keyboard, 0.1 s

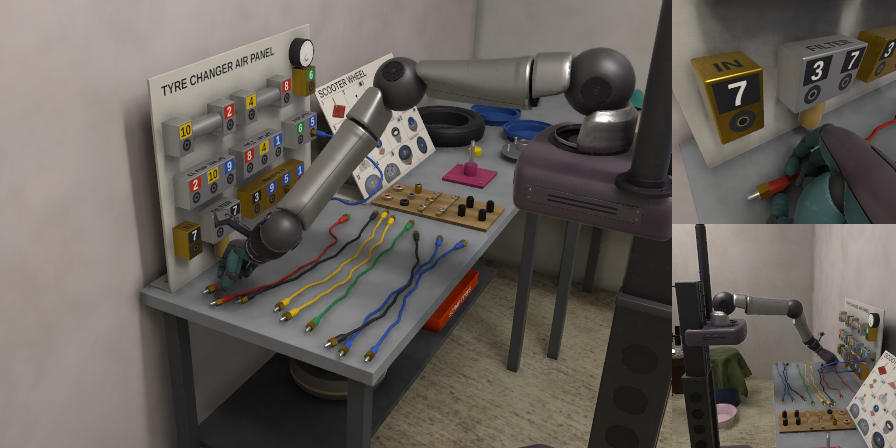R -233 799 1330, -52 85 -8, -14 0 99, 11, tips 17 28 106, 17 65 108, 7 43 74, -10 40 66, -21 39 59. Base. Camera 1616, 0 45 89, 100 -1 0

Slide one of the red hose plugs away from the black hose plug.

> s2 q1 l1
